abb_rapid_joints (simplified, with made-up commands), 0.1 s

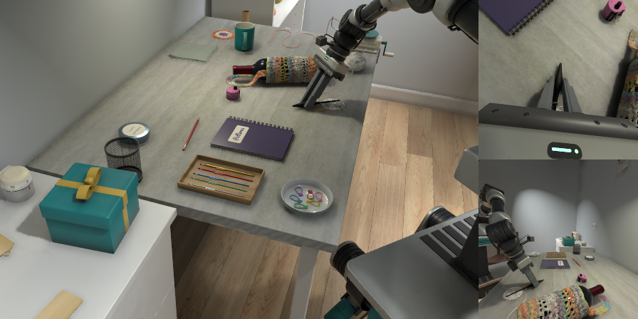R joints 89 68 -11 62 45 57 69, 86 -656 16, 43 -7 -90, -15 -99 0, 19. Torso joints 168. Camera 886 385 728, -38 -71 -59, -89 45 4
MoveAbsJ [89.1,67.9,-11.0,61.8,44.6,57.0,68.6], v10, fine, tool0;
g_MoveTo 18.6;
Set_torso [168.4];

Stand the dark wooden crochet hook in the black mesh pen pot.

MoveAbsJ [88.5,67.9,-11.0,61.6,44.6,56.9,69.2], v30, fine, tool0;
g_MoveTo 10.8;
